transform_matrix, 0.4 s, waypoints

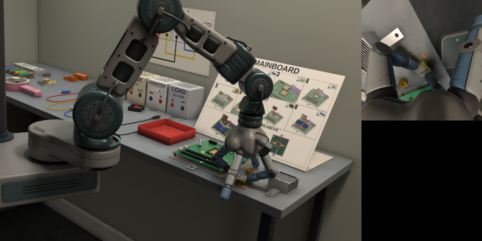R 455 -296 1, 0 0 -100, -55 83 0, 27, tips 0 -22 128, 124 0 138, 0 23 128, -124 0 138. Base. Camera -235 -1089 469, 50 81 -29, 86 -50 9
matrix: -0.832 -0.554 -0.002 0.455 -0.554 0.832 -0.002 -0.296 0.003 -0.001 -1.000 0.001; gripper: 0.027; thumb: 0.000 -0.022 0.128; index: 0.124 0.000 0.138; middle: 0.000 0.023 0.128; ring: -0.124 0.000 0.138
base: 0.000 0.000 0.000

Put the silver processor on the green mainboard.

matrix: -0.918 -0.379 0.118 0.455 -0.386 0.922 -0.040 -0.296 -0.094 -0.082 -0.992 0.084; gripper: 0.012; thumb: 0.000 -0.020 0.126; index: 0.116 0.000 0.145; middle: 0.000 0.020 0.126; ring: -0.114 0.000 0.146
